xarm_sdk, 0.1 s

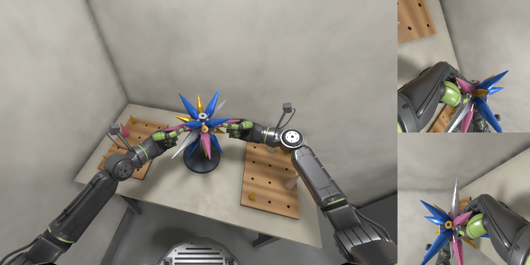R 502 -83 946, -6 98 19, 81 16 -57, 11, tips 16 27 124, 18 63 125, 6 43 70, -10 40 62, -22 40 56. L 479 58 947, 31 -93 18, -77 -14 62, 11, tips 16 -28 124, 16 -63 125, 6 -44 71, -9 -40 63, -21 -39 57. Base. Head 0 52. Camera 97 0 1417, 62 0 -79, 0 -100 0
right.set_servo_cartesian([502.0, -83.1, 945.9, -72.0, -53.0, -11.1])
right.set_gripper_position(97)
right.move_thumb(16.4, 27.3, 124.0)
right.move_index(18.3, 63.2, 124.7)
right.move_middle(6.2, 43.3, 70.0)
right.move_ring(-10.3, 40.4, 62.0)
right.move_little(-21.6, 39.7, 56.0)
left.set_servo_cartesian([478.5, 58.4, 946.7, 73.9, -49.9, 31.0])
left.set_gripper_position(95)
left.move_thumb(16.0, -27.7, 123.6)
left.move_index(16.1, -63.3, 125.1)
left.move_middle(6.2, -43.7, 71.2)
left.move_ring(-9.4, -39.9, 62.8)
left.move_little(-20.8, -39.0, 56.7)
base.move(0.0, 0.0, 0.0)
head.move(0.0, 52.0)

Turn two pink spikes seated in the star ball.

right.set_servo_cartesian([507.7, -76.6, 946.5, -72.0, -53.0, -5.1])
right.set_gripper_position(0)
right.move_thumb(18.2, 56.8, 112.2)
right.move_index(20.6, 36.0, 112.8)
right.move_middle(6.2, 43.3, 67.0)
right.move_ring(-10.3, 40.4, 59.0)
right.move_little(-20.6, 40.7, 54.0)
left.set_servo_cartesian([467.5, 59.7, 946.4, 74.0, -49.9, 37.0])
left.set_gripper_position(0)
left.move_thumb(18.3, -54.4, 113.9)
left.move_index(20.7, -33.4, 111.9)
left.move_middle(6.2, -43.6, 68.9)
left.move_ring(-9.4, -39.9, 60.5)
left.move_little(-19.9, -39.0, 54.3)
base.move(0.0, 0.1, 0.0)
head.move(0.0, 52.1)
